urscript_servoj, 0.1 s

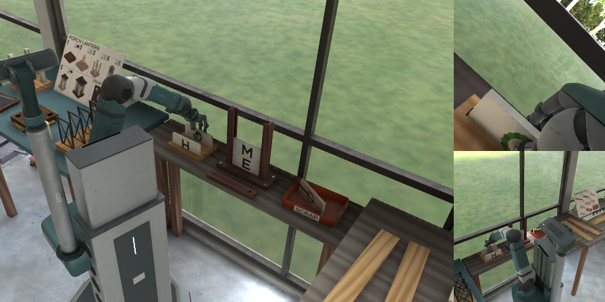R joints 78 17 111 14 0, 186 -538 52, 0 -1 -100, 20 -98 1, 8, tips 15 37 125, 21 60 126, 3 60 125. Torso joints 413. Base. Camera -1059 421 1118, 59 -54 -59, -66 -75 3
servoj([1.3681, 0.3022, 1.9373, 0.2513, -0.0040])
rq_move(234)
set_thumb([0.015, 0.037, 0.125])
set_index([0.021, 0.060, 0.126])
set_middle([0.003, 0.060, 0.125])
set_torso([0.413])
set_base([0.000, 0.000, 0.0000])

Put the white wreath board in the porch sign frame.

servoj([1.3685, 0.2763, 1.9215, 0.2925, -0.0038])
rq_move(255)
set_thumb([0.014, 0.046, 0.122])
set_index([0.021, 0.056, 0.125])
set_middle([0.004, 0.057, 0.124])
set_base([0.000, 0.000, -0.0001])
